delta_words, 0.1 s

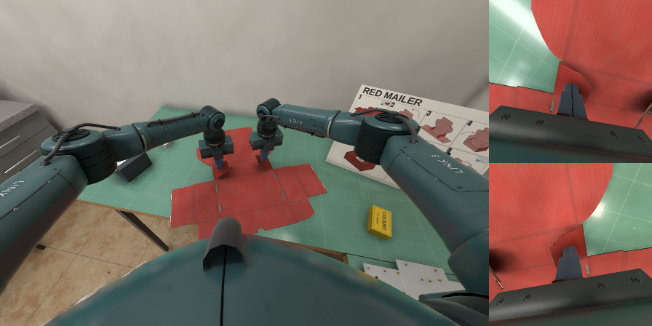R 76 510 477, 0 100 0, 97 0 26, 0. L -95 510 437, 0 100 0, 97 0 25, 0. Base. Head -5 49. Camera 551, 0 75 66, 100 0 0

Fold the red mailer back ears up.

R left 7 down 18 near 2 tipaway 0 open 1 L right 7 down 18 away 2 tipaway 0 open 5 B500500500 E500500
